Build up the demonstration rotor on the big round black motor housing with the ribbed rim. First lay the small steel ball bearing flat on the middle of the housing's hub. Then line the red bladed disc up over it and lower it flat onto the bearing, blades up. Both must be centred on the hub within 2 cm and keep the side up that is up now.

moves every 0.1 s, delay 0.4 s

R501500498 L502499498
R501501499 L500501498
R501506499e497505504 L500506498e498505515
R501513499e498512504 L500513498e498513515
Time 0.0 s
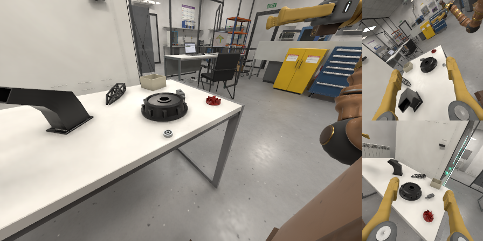C533 R560492350406511533533499594100e588543289 L432492274564513575569533435100e391449163

R501521499e497520504 L500521498e498521515
R501527499e496526503 L501527498e497526515
R501532499e495529501 L501532498e497530516
R501531499e496529502 L501531499e497529516
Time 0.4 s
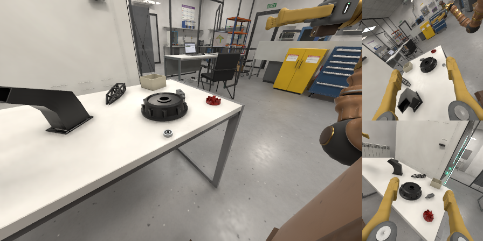C533 R559493350406511533533499594100e588544289 L432492274564513575569533435100e391450163

R501529498e497528503 L500529499e498528515
R501527498e498527504 L500527498e498527514
R501527498e498527504 L500527498e498527514
R501527499e498527504 L501527498e498527514
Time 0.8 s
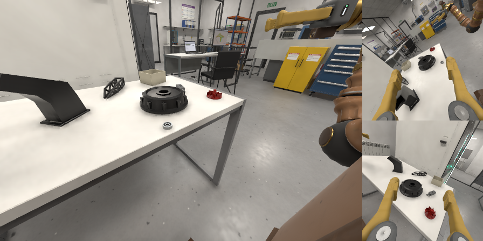C533 R559490352406511533533499594100e587539290 L432490275564513576569532435100e390446164

R501527499e498527504 L501527498e498527514
R501528499e498527504 L501528498e498528514
R501527499e498527504 L500527498e498527514
R501527499e498527504 L500527499e498527514
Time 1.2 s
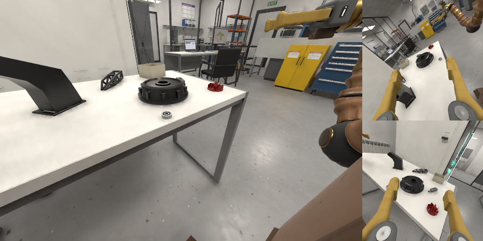C532 R559491353406511533533499594100e587540291 L432490278565513575569533435100e389446167

R501527499e498527504 L500527499e498527514
R502527499e498527504 L501527499e498527514
R501524499e499526505 L501525498e499526513
R501519499e501523507 L501519498e500523511
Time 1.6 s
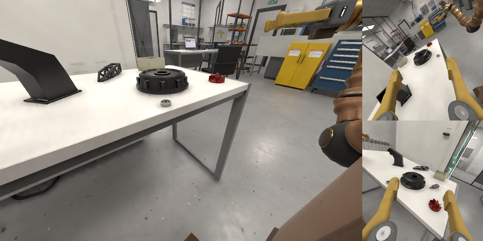C533 R558490350407511534534499594100e585539287 L430489275565513575568533434100e386445165

R501512499 L501512498
hold
hold
hold
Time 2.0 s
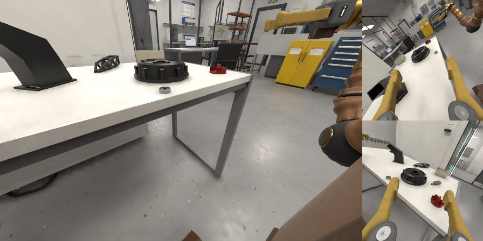C533 R559488351406511533533499594100e586538289 L431488275564513575569533435100e389444164

R491504495499498496500e506499497
R480508490498496492496e514498493
R466513484497494486500e517496494
R457517480496492482487e514494500
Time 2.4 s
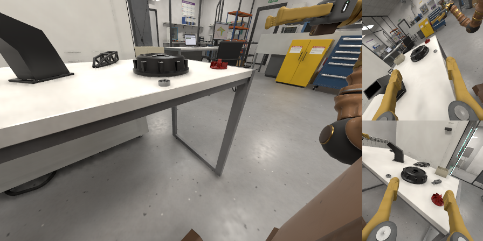C533 R554484351406511533533499594100e582536290 L427484275565513575569533435100e385442164

R451519478495491479500e511490507
R448521477494490478489e509486513
R448521476494490478500e509482519
R449521476495491478488
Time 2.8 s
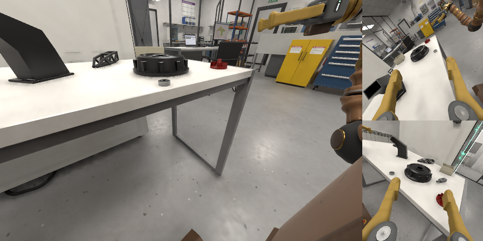C533 R546487348407522529529498596093e586535288 L427484275565513575569533435100e385442164

R459517480496493483500
R469512484497495488500
R477508488498496493500
R480507490499497495500
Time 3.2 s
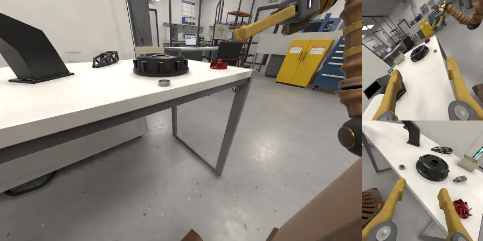C533 R529494341413545517518498598072e590532289 L427484275565513575569533435100e385442164

R483507492499498495500e461510516
R483507491499498496493e418525517
R485504492e415525514
Re441514510
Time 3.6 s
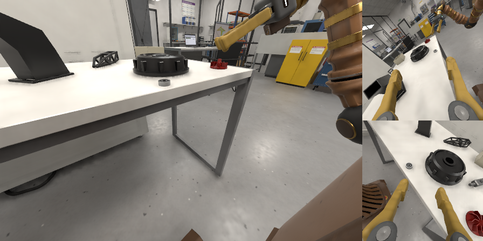C533 R518498336419558510512499599063e591528294 L427484275565513575569533435100e385442164

hold
hold
hold
hold
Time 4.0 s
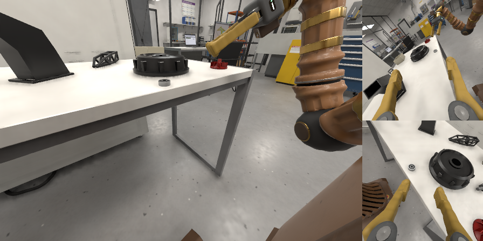C533 R514501336421561509511500599056e574534299 L426485278565514574568533434100e383443168

hold
hold
hold
hold
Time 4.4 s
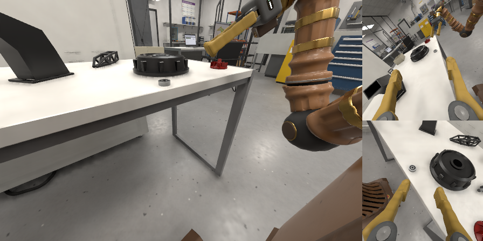C533 R512500333421561508510500600056e568534299 L427484275565513575569533435100e385442164

R501498498
R502498497
hold
hold
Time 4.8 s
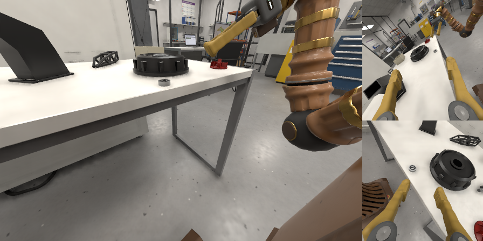C533 R512500333421561508510500600056e568534299 L427484275565513575569533435100e385442164

hold
R501499499
hold
hold
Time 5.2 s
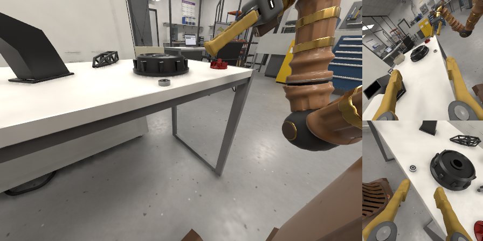C533 R512500333421561508510500600056e568534299 L427484275565513575569533435100e385442164

hold
hold
hold
R503499500500501500500e502498501
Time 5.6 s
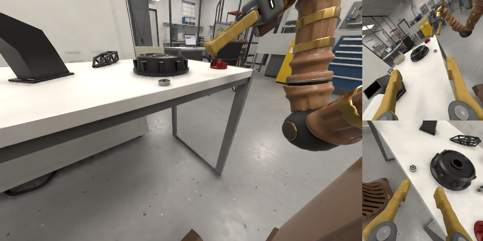C533 R512500333421561508510500600056e568534299 L427484275565513575569533435100e385442164

R506500503500503500500e510497500
R510502507500507499500e521496498
R515503511500510499500e533493496
R519502514500513498500e544488494
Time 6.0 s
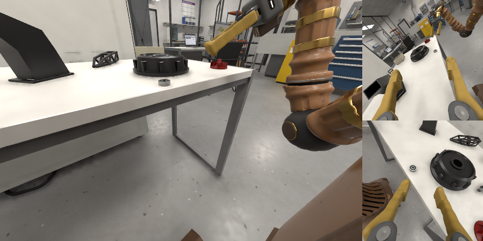C533 R512500333421561508510500600056e568534299 L427484275565513575569533435100e385442164

R522501517500514498500e553481493
R523499519502515497500e560472492
R521497520503515497500e564462493
R517494519505514497500e565451495
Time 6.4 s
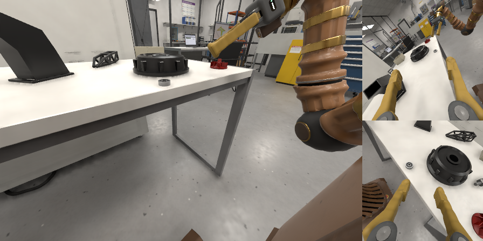C533 R515501336423562514517500598056e574533298 L427484275565513575569533435100e385442164

R509492516506511497500e561441499
R499490512507507497500e554431504
R487490507507503498500e543422511
R475492500506498499500e532417517
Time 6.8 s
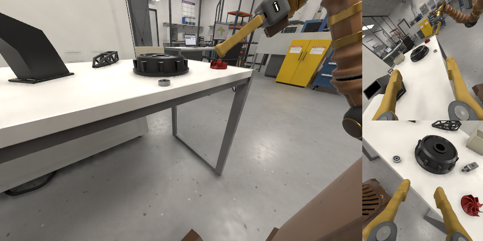C533 R522501342429565527534497594056e593526294 L427484275565513575569533435100e385442164

R463496492505494500500e519416524
R454501484503490501500e504417531
R448507476500487502500e492421536
R446512468497485503500e482429538
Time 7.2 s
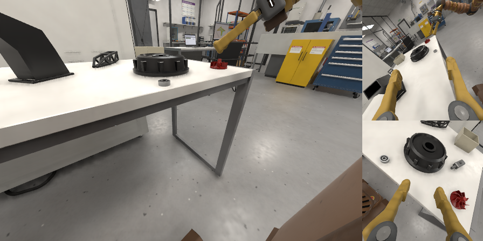C533 R521498347434565538541489590056e612508293 L427484275565513575569533435100e385442164

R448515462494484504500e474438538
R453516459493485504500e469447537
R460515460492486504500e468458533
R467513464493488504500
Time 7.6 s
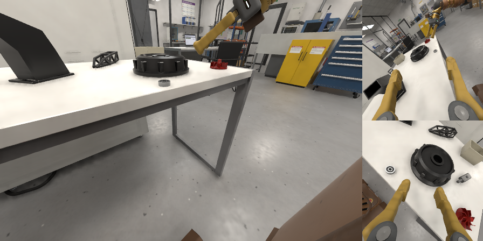C533 R507499343430564533532487594056e617485299 L427484275565513575569533435100e385442164

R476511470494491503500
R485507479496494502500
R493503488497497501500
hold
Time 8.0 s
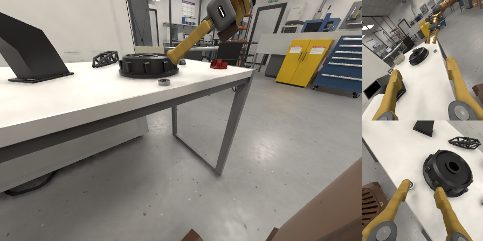C533 R491504331424563516517495598056e611469308 L427484275564513575569533435100e385442164

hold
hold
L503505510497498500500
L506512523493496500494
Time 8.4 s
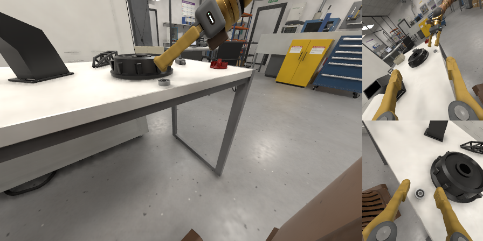C533 R486507325422562508510500599056e606465312 L427484275565513575569533435100e385442164

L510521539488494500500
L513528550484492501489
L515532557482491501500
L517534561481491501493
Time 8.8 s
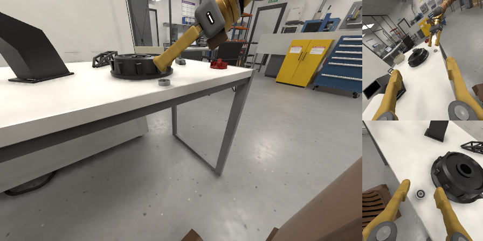C533 R486507324422562508510500599056e606465312 L427485277564515576569532435100e385442165

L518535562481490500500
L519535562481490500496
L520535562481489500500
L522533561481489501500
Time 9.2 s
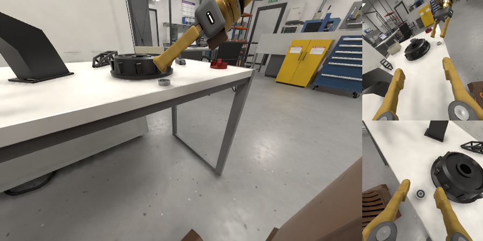C533 R486507325422562508510500599056e606465312 L430493293558528577574521436083e384440182

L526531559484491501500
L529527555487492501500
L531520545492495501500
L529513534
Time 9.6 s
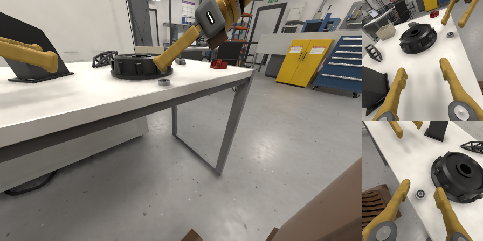C533 R486507325422562508510500599056e606465312 L436505314550545574580507441075e391438206

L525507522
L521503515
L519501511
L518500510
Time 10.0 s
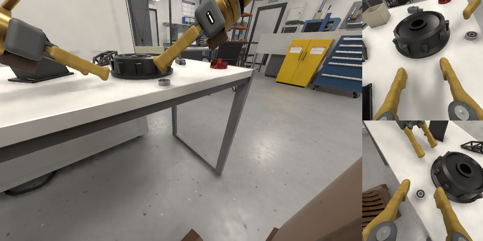C533 R486507325422562508510500599056e606465312 L445514331545556570584500446075e408436229

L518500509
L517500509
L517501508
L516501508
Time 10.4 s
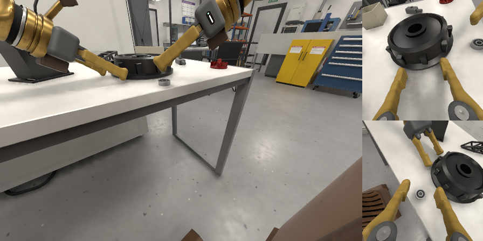C533 R486507325422562508510500599056e606465312 L451515337544556570585500447075e414438236

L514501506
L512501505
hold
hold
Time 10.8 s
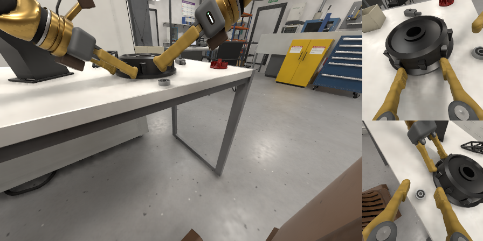C533 R486507325422562508510500599056e606465312 L456515341544556570585500447075e418438240

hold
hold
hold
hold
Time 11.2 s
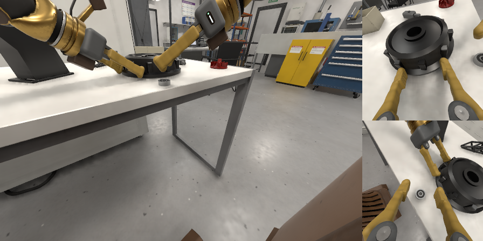C533 R486507325422562508510500599056e606465312 L460515343544556570585500447075e421439242

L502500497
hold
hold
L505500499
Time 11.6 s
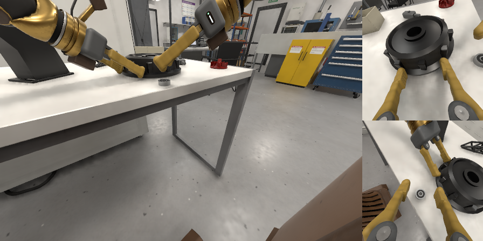C533 R486507325422562508510500599056e606465312 L460515343544556570585500447075e422439242

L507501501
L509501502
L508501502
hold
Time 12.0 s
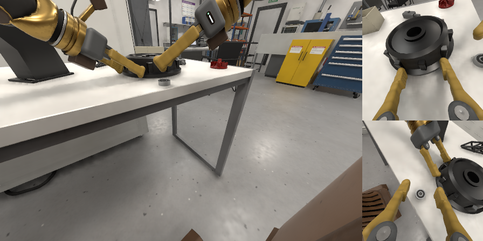C533 R486507325422562508510500599056e606465312 L460515343544556570585500447075e422439242

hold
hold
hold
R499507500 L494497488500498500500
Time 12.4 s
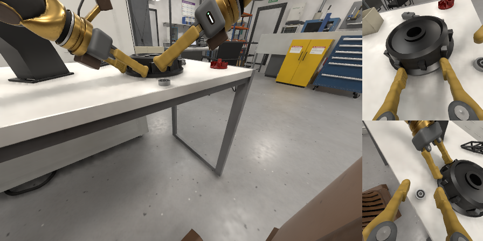C533 R486507325422562508510500599056e606465312 L462515345544556570585500447075e424439243

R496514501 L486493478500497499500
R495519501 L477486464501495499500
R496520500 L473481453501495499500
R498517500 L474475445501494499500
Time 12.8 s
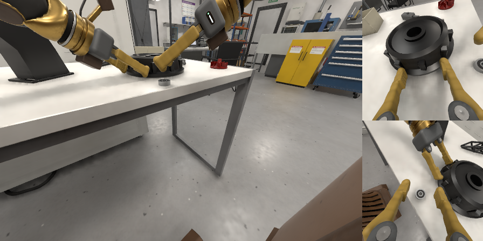C533 R486507325422562508510500599056e606465312 L462515345544556570585500447075e424440244

R499513499500500500488 L476471442501494499500
R500508499 L481470444501495499500
R501504498500500500466 L484471449501495499500
R502502499 L488476458501496499500
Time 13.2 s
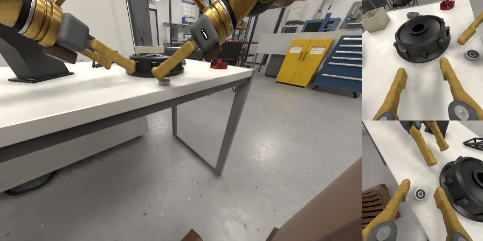C533 R484513325422562508510500599056e603464314 L454509335540555573587500452075e410440234

L491481466
R501501499 L496489478500498500500
hold
hold
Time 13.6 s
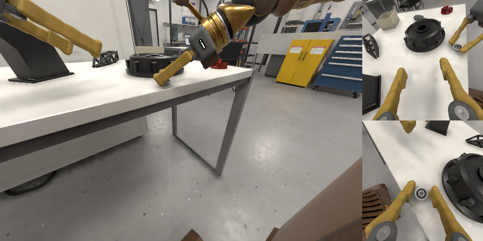C533 R484515325422562508510500600029e602464315 L446499318536554577591500458075e393442215

hold
hold
hold
hold
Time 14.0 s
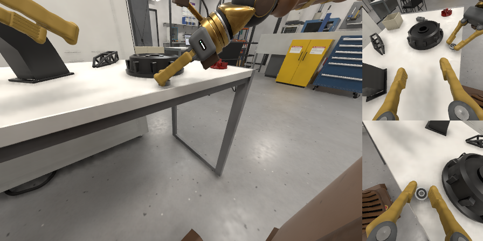C533 R484516326422562508510500600028e602464315 L444495312534553578592500460075e389440206

R501490499
R501478502500501500500 L502501498
R498462509500507500500
R496452518500514500500
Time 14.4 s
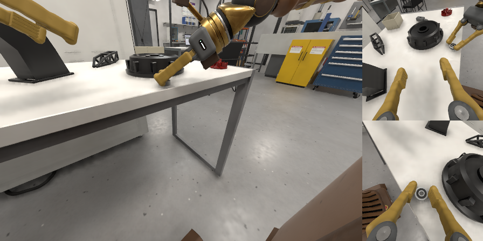C533 R484515325422562508510500600028e602464315 L444495312534553578592500460075e390440206

R493450531500520500500
R490454543501523500500
R488465554501524501500
R486476561501525501500
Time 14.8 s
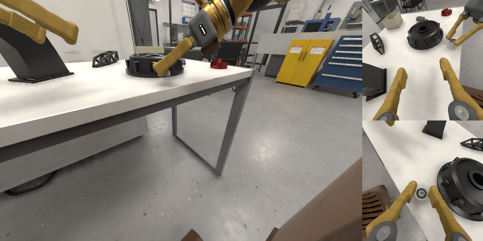C533 R483508327422562511514500599028e603463315 L444495311534553578592500460075e390440206

R485490564501525501500
R486501563501524500500
R488510553501518500500
R491514540500511500500
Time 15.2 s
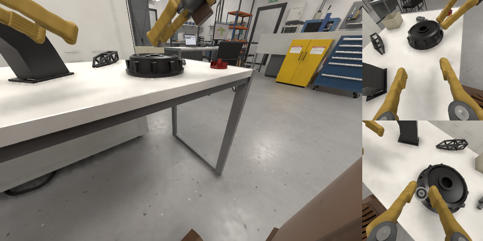C533 R480495342427562529537500593028e598456317 L444495311534553578592500460075e390440206

R495513525
R498511514
R500507506501501500500
hold
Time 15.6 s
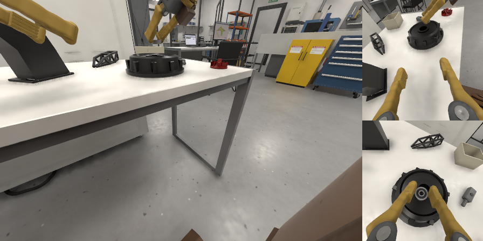C533 R475495361436562546559500581028e587450322 L444495311534553578592500460075e390440206

hold
hold
hold
hold
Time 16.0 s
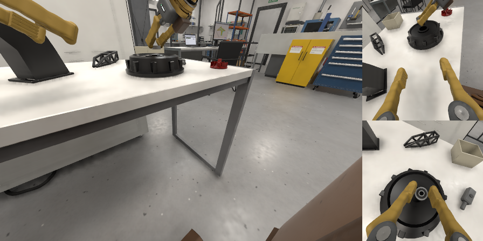C533 R474498367438562548561500579028e583450323 L444495311534553578592500460075e390440206

hold
hold
hold
R501505498
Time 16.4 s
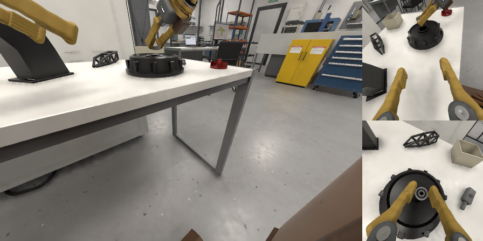C533 R474499367438562548561500579028e583450324 L444495311534553578592500460075e390440206

R501509498
R501511498
R501509498
R501506498
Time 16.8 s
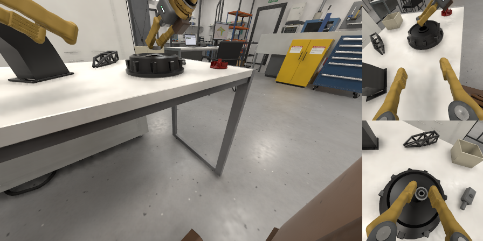C533 R474499367438562548561500579028e583450324 L444495311534553578592500460075e390440206

hold
hold
hold
R501501498500500500522
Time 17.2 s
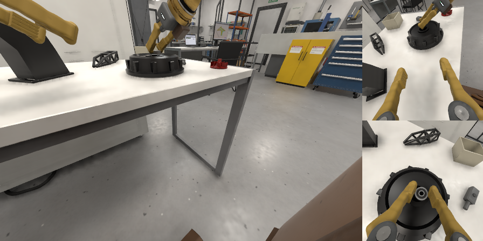C533 R474502366438562548561500579028e583452324 L444495311534553578592500460075e390440206

hold
R501500499
hold
hold
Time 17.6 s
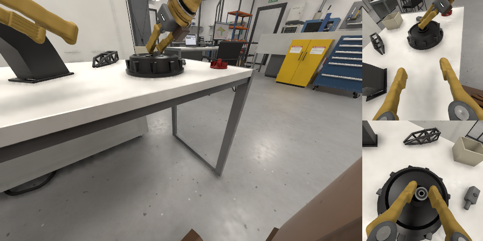C533 R474502366438561548561500579028e583452324 L444495311534553578592500460075e390440206

hold
R504487499
R510476501500501500510
R527470508500507500500
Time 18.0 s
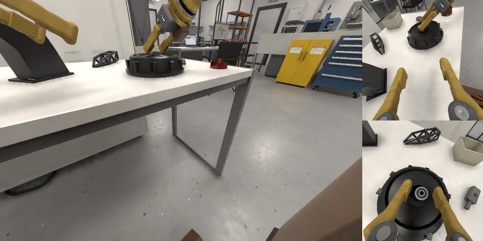C533 R474502366438561548561500579050e583452324 L444495311534553578592500460075e390440206

R546474515500514500524
R561484521500520501500
R568493523501523501519
R571500525501524501500
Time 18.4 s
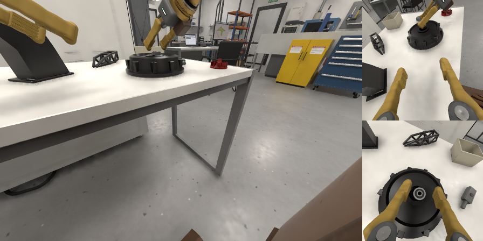C533 R475498367438561549562500579056e584451323 L444495311534553578592500460075e390440206

R573505525501525500515
R574509525501525500500
R573513524501525500500
R571518523501525500500
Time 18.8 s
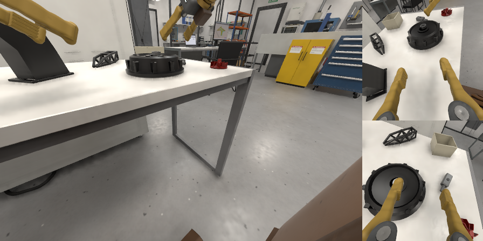C533 R493493374449560561576500564089e595455318 L444495311534553578592500460075e390440206

R567521522501524500500
R556521518501520500500
R543520513500515500500
R528515508
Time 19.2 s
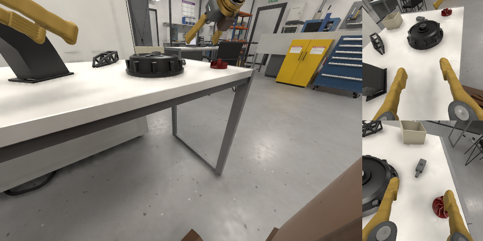C533 R516496382466560573591500542100e606464312 L444495311534553578592500460075e390440206

R517510504
hold
hold
hold
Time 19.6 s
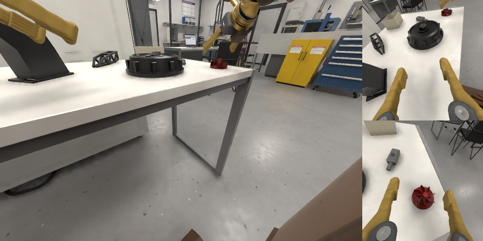C533 R533503388482559579598501522100e612471307 L444495311534553578592500460075e390440206

hold
R501508502
R500516504
R500522505
